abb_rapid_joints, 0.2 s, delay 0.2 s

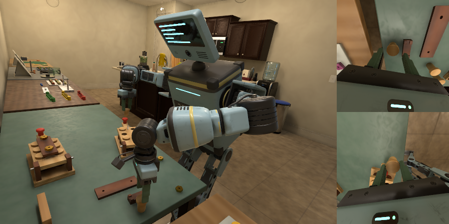R joints 118 90 -88 141 -85 94 -50, 301 -363 150, 1 0 -100, -98 -21 -1, 36. L joints 125 37 -115 88 -79 72 29, 557 231 79, 0 0 -100, -31 -95 0, 55. Torso joints 435. Base. Camera 831 620 512, -64 -71 -31, -76 64 10
T_ROB_R: MoveAbsJ [117.9,89.8,-87.7,141.2,-85.0,93.9,-50.4], vmax, fine, tool0;
T_ROB_R: g_MoveTo 36.4;
T_ROB_L: MoveAbsJ [125.0,36.5,-115.1,87.6,-79.4,72.5,29.4], vmax, fine, tool0;
T_ROB_L: g_MoveTo 54.9;
Set_torso [435.0];
Set_base [0.0,0.0,0.0];

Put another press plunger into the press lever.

T_ROB_R: MoveAbsJ [129.6,78.7,-93.5,138.2,-78.9,95.9,-46.6], vmax, fine, tool0;
T_ROB_R: g_MoveTo 26.9;
T_ROB_L: MoveAbsJ [125.3,36.4,-115.7,87.4,-79.0,72.1,29.2], vmax, fine, tool0;
